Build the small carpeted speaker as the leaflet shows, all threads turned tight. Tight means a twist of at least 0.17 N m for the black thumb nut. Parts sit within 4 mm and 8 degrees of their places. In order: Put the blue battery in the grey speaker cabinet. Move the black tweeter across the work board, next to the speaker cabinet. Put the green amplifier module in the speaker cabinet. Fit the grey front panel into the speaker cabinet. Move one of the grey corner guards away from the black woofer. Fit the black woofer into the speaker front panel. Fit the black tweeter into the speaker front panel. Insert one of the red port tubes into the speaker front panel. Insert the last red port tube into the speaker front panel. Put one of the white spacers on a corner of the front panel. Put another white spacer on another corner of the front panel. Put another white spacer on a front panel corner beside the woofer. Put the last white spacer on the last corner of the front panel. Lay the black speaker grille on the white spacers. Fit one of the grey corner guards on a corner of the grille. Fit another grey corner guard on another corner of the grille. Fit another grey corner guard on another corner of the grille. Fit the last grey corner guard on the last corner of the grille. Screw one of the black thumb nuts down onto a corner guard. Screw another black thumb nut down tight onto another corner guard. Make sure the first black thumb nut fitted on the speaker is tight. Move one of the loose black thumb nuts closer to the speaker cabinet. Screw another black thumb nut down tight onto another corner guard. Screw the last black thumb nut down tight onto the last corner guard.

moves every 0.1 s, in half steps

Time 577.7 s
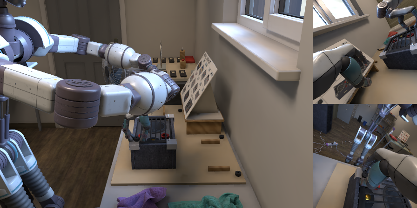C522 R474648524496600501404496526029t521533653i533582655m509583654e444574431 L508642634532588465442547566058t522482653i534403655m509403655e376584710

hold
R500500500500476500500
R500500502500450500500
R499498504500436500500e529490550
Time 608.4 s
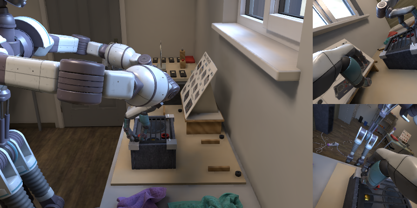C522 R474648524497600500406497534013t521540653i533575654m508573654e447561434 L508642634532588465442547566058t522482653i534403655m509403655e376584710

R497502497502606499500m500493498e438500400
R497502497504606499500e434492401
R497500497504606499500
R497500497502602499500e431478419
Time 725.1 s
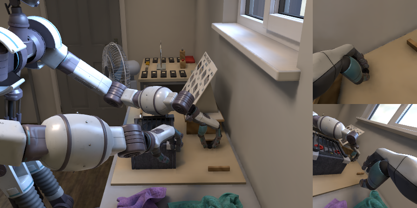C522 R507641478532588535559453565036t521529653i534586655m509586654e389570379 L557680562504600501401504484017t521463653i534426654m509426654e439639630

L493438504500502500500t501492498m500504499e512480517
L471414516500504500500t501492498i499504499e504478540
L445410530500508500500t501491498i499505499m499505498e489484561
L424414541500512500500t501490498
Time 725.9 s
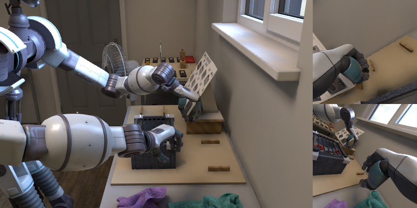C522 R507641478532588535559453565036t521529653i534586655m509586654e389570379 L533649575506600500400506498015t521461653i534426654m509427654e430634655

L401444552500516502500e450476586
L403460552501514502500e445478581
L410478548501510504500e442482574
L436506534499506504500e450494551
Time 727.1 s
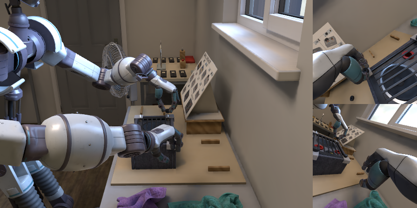C522 R507641478532588535559453565036t521529653i534586655m509586654e389570379 L508644588504600500401504509014t521461653i534426654m509427654e414630677

Le512446534
Le514442536
Le514442534
Le513444530
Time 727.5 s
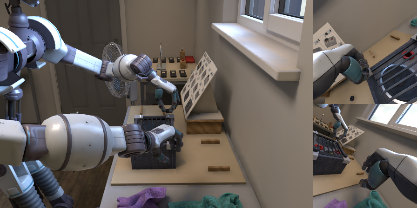C522 R507641478532588535559453565036t521529653i534586655m509586654e389570379 L508644588504600500401504509014t521461653i534426654m509427654e417618683

Le514442528
Le513442524
L498500500500502500500e511446521
Lt503490498i499507498e512446519
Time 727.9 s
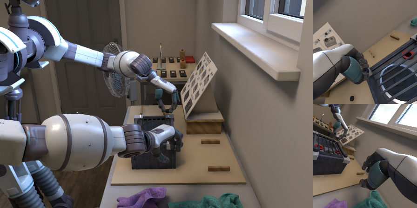C522 R507641478532588535559453565036t521529653i534586655m509586654e389570379 L508644588505600500401505509014t521461653i534426654m509427654e420606688

Le512446517
L500500500e513446514
Le513448514
Le514450510
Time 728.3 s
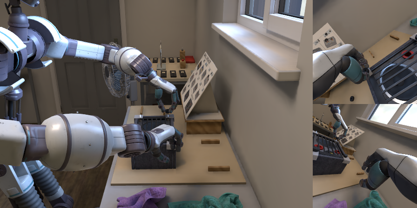C522 R507641478532588535559453565036t521529653i534586655m509586654e389570379 L508644588505600500401505510014t521462653i534426654m509427654e423595691

Le512450509
Le511448507
Le511450505
Le512450503
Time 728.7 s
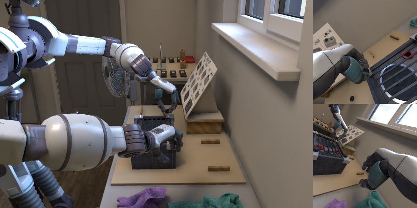C522 R507641478532588535559453565036t521529653i534586655m509586654e389570379 L508644588505600500401505509014t521462653i534426654m509427654e425584693

Le512450503
L500500500e512450501
Le510456500
hold
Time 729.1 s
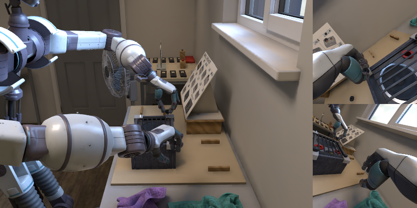C522 R507641478532588535559453565036t521529653i534586655m509586654e389570379 L508644588505600500401505509014t521462653i534426654m509427654e428574693

L500498500
hold
hold
L499500498500500502500
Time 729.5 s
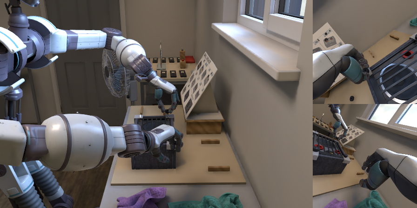C522 R507641478532588535559453565036t521529653i534586655m509586654e389570379 L508644588505600500401505509014t521462653i534426654m509427654e428573693

L499502496
L500504498
L502504500m500503499
L502504500
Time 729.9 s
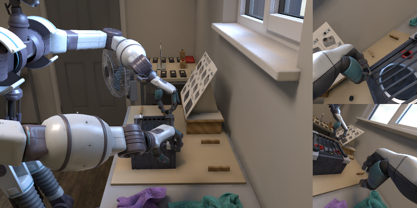C522 R507641478532588535559453565036t521529653i534586655m509586654e389570379 L508644587504600499401504509015t521462653i534426654m509427654e428574693

L502504500
L502506500
L502504500
L502504500
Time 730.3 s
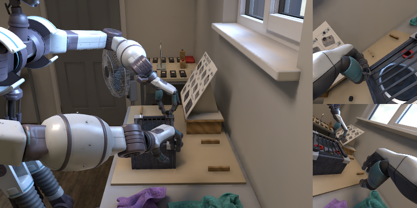C522 R507641478532588535559453565036t521529653i534586655m509586654e389570379 L508645587504600499401504509015t521461653i534426654m509427654e428574693

hold
hold
L500502500
hold
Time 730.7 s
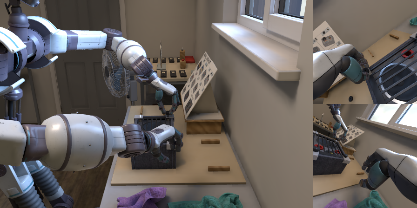C522 R507641478532588535559453565036t521529653i534586655m509586654e389570379 L508646587504600499401504509015t521461653i534426654m509427654e428574692

hold
hold
L500504500
L500508500
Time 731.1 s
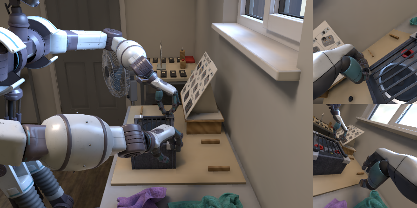C522 R507641478532588535559453565036t521529653i534586655m509586654e389570379 L508646587504600499401504509015t521461653i534426654m509427654e428575692

L500510500
L500510500
L500508500
L500504500500506500500
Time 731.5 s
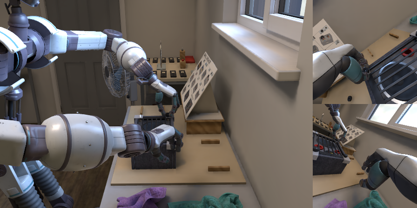C522 R507641478532588535559453565036t521529653i534586655m509586654e389570379 L508648588504600499401504509015t521462653i534426654m509427654e428576692

L500504500500530500500e486484515
L500506500500558502500
L500504502500568502500
L500504502498564500500
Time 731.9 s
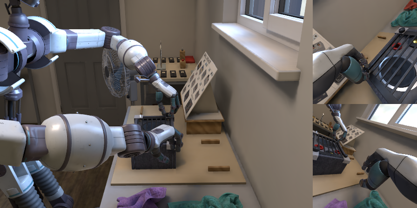C522 R507641478532588535559453565036t521529653i534586655m509586654e389570379 L508648587503600499409503542014t521462653i534426654m509427654e425572696

L500506502498554500500
L500504502500546502500
L500506500500542502500e507478498
L500506500500538502500
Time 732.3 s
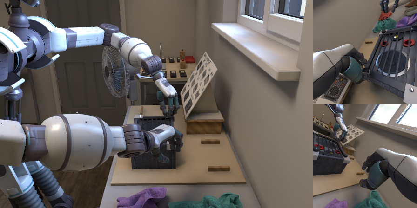C522 R507641478532588535559453565036t521529653i534586655m509586654e389570379 L509648587503600497430504571014t522461653i534426654m509427654e424567697

L500506502500536502500
L500506502500536502500
L500506502500540502500
L500506502500542502500
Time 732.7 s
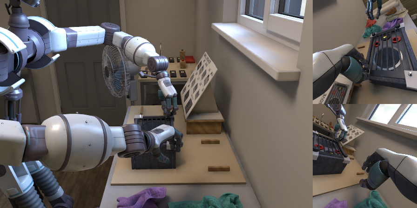C522 R507641478532588535559453565036t521529653i534586655m509586654e389570379 L509648587502600497451504587014t522461653i534426654m509427654e426567695

L502506500500548500500
L502506500502554500500
L501506502501566502500e537522466
L502506500501578502500
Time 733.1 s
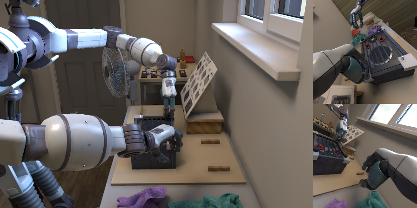C522 R507641478532588535559453565036t521529653i534586655m509586654e389570379 L509648587500600497489504599014t522461653i534425655m509427654e431571691

L502506500501592502500t501490497i498508497m500503499e565524438
L502508500501604502500
L502506500501610502500e583512407
L502506500501612502500
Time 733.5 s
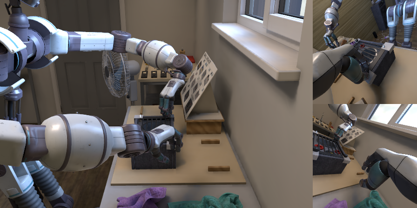C522 R507641478532588535559453565036t521529653i534586655m509586654e389570379 L509648587498600496557504582014t522461653i534425654m509427654e445576676

L502506500504612501500e577494399
L500506500504612501500
L500504500506602501500e554486417
L502504500506586501500
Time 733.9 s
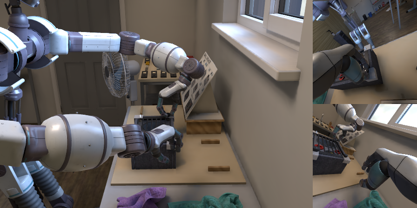C522 R507641478532588535559453565036t521529653i534586655m509586654e389570379 L508648587496600498598504518014t521461653i534426654m509427654e458574658

L502504500504558501500e525482457
L501504502502528500500e514480477
L501504502502510500500
hold
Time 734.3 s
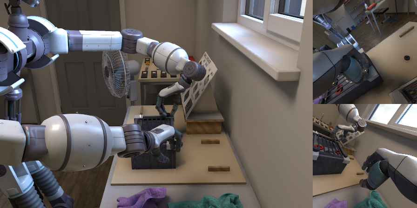C522 R507641478532588535559453565036t521529653i534586655m509586654e389570379 L509648587496600500600504491014t521461653i534426654m509426654e461571653

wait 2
Lt501492498i498507498m500503499
Lt500497499i499503499m500501499
Lt500501500i501500500m500499500
L501500502500498498500i500499500
L501494502500496498500i500499500m500499500
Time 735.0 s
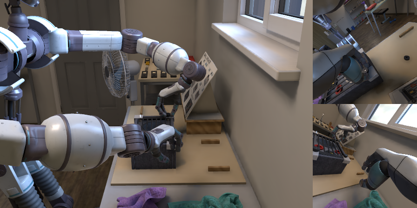C522 R507641478532588535559453565036t521529653i534586655m509586654e389570379 L509648587496600500600504491017t521462653i534424654m509425654e461571653

L501490504500490500500t500501500m500499500
L499484504500464500500t500503500i500498500m500498500e488496524
L499482504500432500500t500504500i500496500m500496500e476498548
L499488504500406500500m500495500e460504570
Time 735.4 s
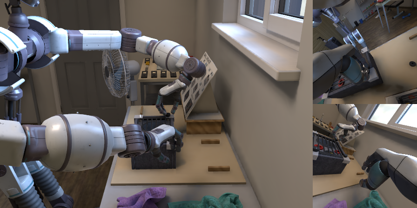C522 R507641478532588535559453565036t521529653i534586655m509586654e389570379 L509645587497600500598503517022t521464653i534422654m509422654e459570658

L499498504498390500500i500497500m500496500e443510587
L499500504498384500500
L497498503496382499500i500499500e419500603
L495502503496384499500t501501501
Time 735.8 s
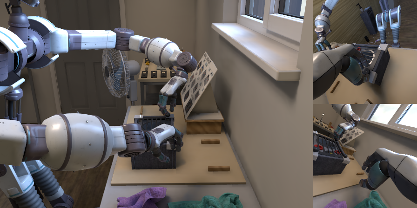C522 R507641478532588535559453565036t521529653i534586655m509586654e389570379 L509645587498600499555502583027t521466653i534419654m509418654e446571676

L495498503497388497500e413484592
L496498501497400497500i500499500
L496496499494412499500e439470555
L496502499496426499500
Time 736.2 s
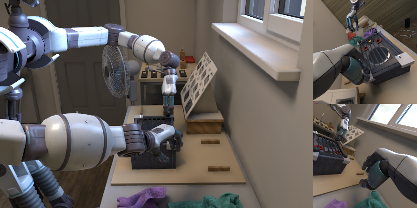C522 R507641478532588535559453565036t521529653i534586655m509586654e389570379 L508645588499600498485502599028t522467653i534418654m509418654e431566691

L498498500499440498500
L498500500499450498500
L498500500497456497500
L498500500498460500500e489482510
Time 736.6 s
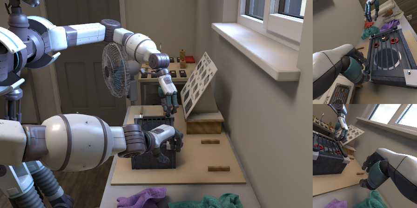C522 R507641478532588535559453565036t521529653i534586655m509586654e389570379 L509645588501600497448503586028t522467653i534418655m509418654e426562695

L496500499500464500500
L500498498500464498500
L500498498500462498500
L498500500500458500500
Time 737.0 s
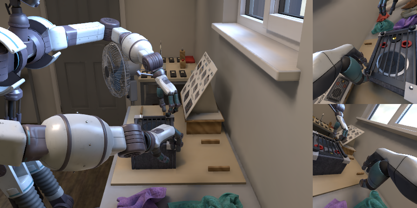C522 R507641478532588535559453565036t521529653i534586655m509586654e389570379 L508645587502600498427503569028t522467653i534418655m509418654e425560696

L498502500500454500500
L498502500500444500500e508518494
L499500498500432498500
L501498496500418498500e536522472
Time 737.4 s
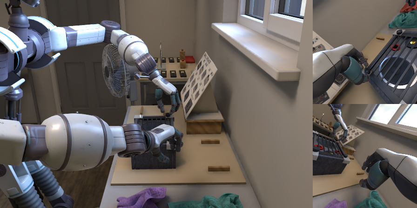C522 R507641478532588535559453565036t521529653i534586655m509586654e389570379 L508645588503600499406503534028t522467653i534418655m509418654e427564695

L501500496500408500500
L501502496502400500500e572524435
L501510496504392501500
L501512496504392499500e588532402
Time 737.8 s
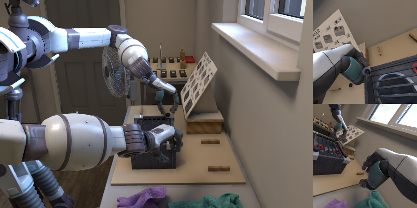C522 R507641478532588535559453565036t521529653i534586655m509586654e389570379 L508645588503600500407503464028t522467653i534418655m509418654e440570683

L499520496504402501500e577534408
L499520496504424501500e556532425
L499516498503456503500
L498510500503482503500
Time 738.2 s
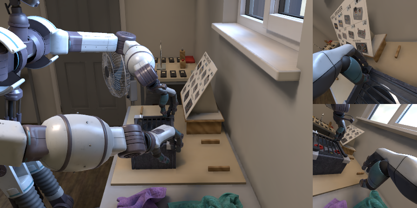C522 R507641478532588535559453565036t521529653i534586655m509586654e389570379 L508649587503600502440503420028t522467653i534418655m509418654e451577669

hold
hold
hold
hold
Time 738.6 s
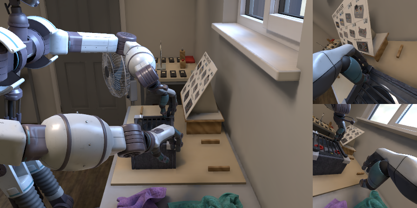C522 R507641478532588535559453565036t521529653i534586655m509586654e389570379 L508649587502600503441503419028t522467653i534418655m509418654e451577668

L500500500
Lt500498500i500501500m501501500
Lt500494500i500504500m501504500
Li500505500m500505500
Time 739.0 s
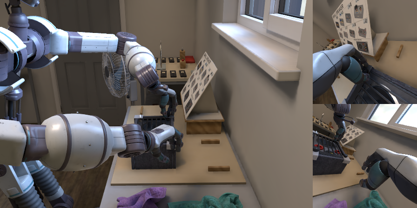C522 R507641478532588535559453565036t521529653i534586655m509586654e389570379 L508649587502600503441503419022t522463654i534420655m509421654e451577668

Lt500494500i500505500m500505500
L500500498500502500500t500500499i500505500m500505500
L500498500500504500500i500505500m500505500
L500498500500508500500t500501500i500505500m499500500
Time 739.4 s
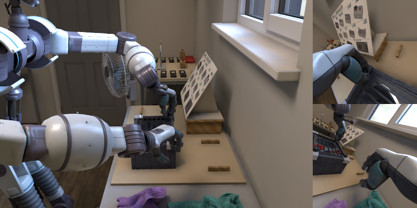C522 R507641478532588535559453565036t521529653i534586655m509586654e389570379 L508649587502600503440503420017t522463653i534425655m509425655e451577668

L500498500500530500500t500494499i499502499m500502499
L498498500500560500500t501488497i499504498m500504497e465474551
L497498503500588500500m500505498
L497498503498604500500t501488497i499504499m500506498e424466590
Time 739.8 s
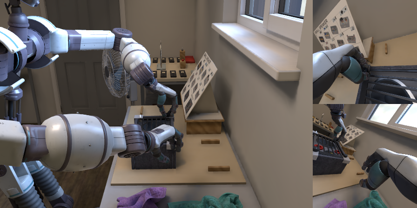C522 R507641478532588535559453565036t521529653i534586655m509586654e389570379 L508649587502600503409503458014t522460653i534426654m509425654e445573677

L497498503498608500500t500487496i499505498m499507497
L499498504498606500500t500485496i498506498m499508497e419470579
L499498504496596501500t500484495i498508497m499509496
L501498504496584501500
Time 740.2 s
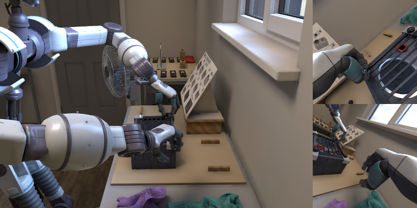C522 R507641478532588535559453565036t521529653i534586655m509586654e389570379 L508649587503600501404502529013t523459653i533426654m508426654e430566692

L501500504496574501500e469470525
L501498504498562501500m500508497
L501498504498550501500
L501498502498542501500
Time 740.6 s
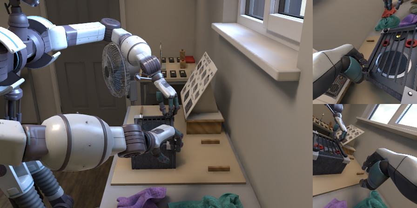C522 R507641478532588535559453565036t521529653i534586655m509586654e389570379 L508649587502600499425503566013t523459653i533425654m508426654e426561695

L501498502498536500500
L501500502498534500500t499485495
L501498502500532502500
L503498503500532502500
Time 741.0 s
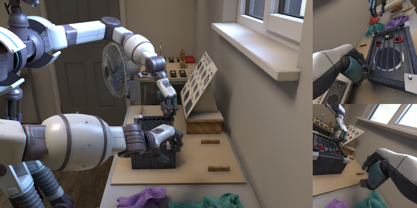C522 R507641478532588535559453565036t521529653i534586655m509586654e389570379 L508649587502600498444503583013t522459652i533425654m508426654e427559695

L501498502500536502500e510504494
L501498502500540502500
L503500503500546502500
L503498503500554500500
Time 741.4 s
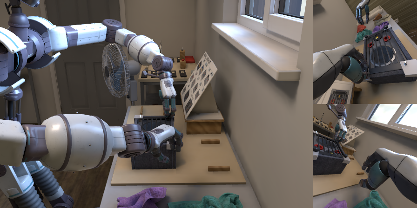C522 R507641478532588535559453565036t521529653i534586655m509586654e389570379 L508649588501600497472503596013t522459652i533425654m508426655e429562693

L504498501500566500500t498486495m500508496e534530471
L504500501501580502500
L504500501501592502500e562526439
L504500499501602502500
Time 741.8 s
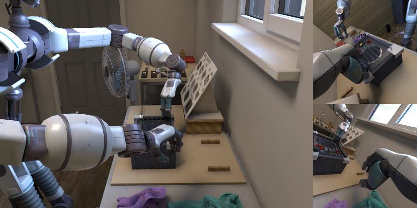C522 R507641478532588535559453565036t521529653i534586655m509586654e389570379 L508649588500600497531503595013t521458652i533425654m508425654e438568685

L504498499501610502500e581512407
L502498499501614502500
L503498497503614503500e577494396
L503498497503614503500
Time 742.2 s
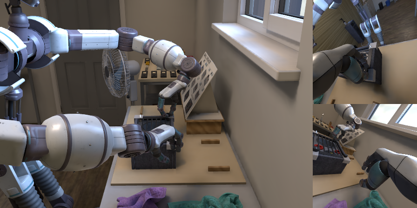C522 R507641478532588535559453565036t521529653i534586655m509586654e389570379 L509649587497600497591503542013t521459652i533426654m508425654e453570666

L501498496504612501500e558484409
L500498498504600501500
L499498498504580501500
L499498498504550501500e516488467
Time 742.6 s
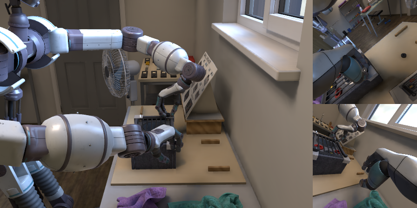C522 R507641478532588535559453565036t521529653i534586655m509586654e389570379 L509649587496600500598503478013t521459652i533426654m508425654e462568652

L500500500504524501500
hold
Lt499491498i500504499m500507498
Lt499489497m500507497
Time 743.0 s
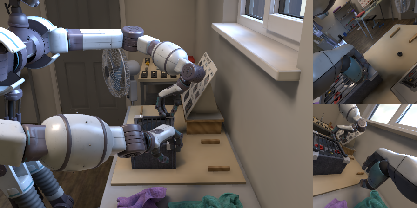C522 R507641478532588535559453565036t521529653i534586655m509586654e389570379 L509649587496600501596504473013t521460652i534426654m508425654e463567650

Lt500487497i499506499m500508497
L500500500t499489497i499504499m500507497
hold
Lt499490497
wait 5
Lt500495499i500502499m500503499
Lt500501500i500501500m500501500
L500498500500498500500i500499500m500499500
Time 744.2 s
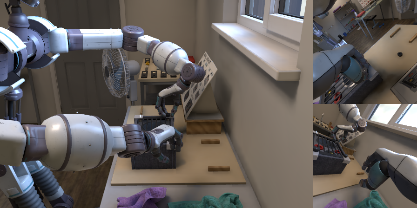C522 R507641478532588535559453565036t521529653i534586655m509586654e389570379 L509649587496600501596504473015t521461653i534426655m509424655e463567650

L500494500500496500500
L500490500500496500500t500501500i500499500m500499500
L500486500500490500500i500499500m500499500
L500482502500464500500t500505500i500494500m500495500
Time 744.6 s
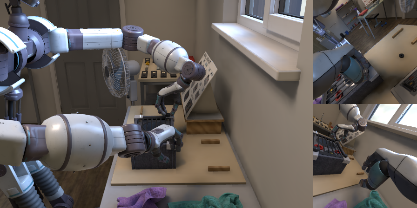C522 R507641478532588535559453565036t521529653i534586655m509586654e389570379 L509647587497600501598504480018t521462653i534424655m509423655e463566651

L500482502500434500500i499493500m500494499e480500538
L501490504498410500500t501503500m500496500e469504558
L501498504498394500500i500498500e454508577
L499502504498386500500
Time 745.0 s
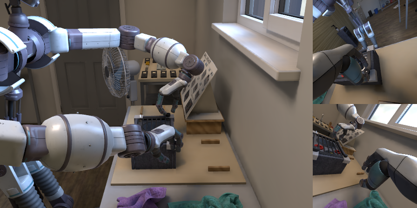C522 R507641478532588535559453565036t521529653i534586655m509586654e389570379 L509645587497600500589503546028t521466653i534418655m509418655e457567661

L497500503498386500500e430506600
L495500503496386499500
L496498501497386497500e416490599
L498498501497394497500
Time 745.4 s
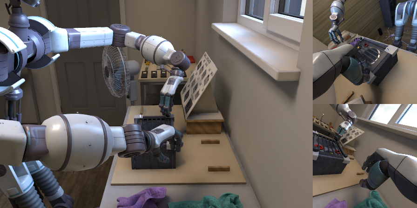C522 R507641478532588535559453565036t521529653i534586655m509586654e389570379 L509645588498600499527501596028t521466653i534418655m509418655e442567681

L498498501497404497500e429474569
L496502499494416499500
L499498498495426497500e455466540
L498500500497438497500
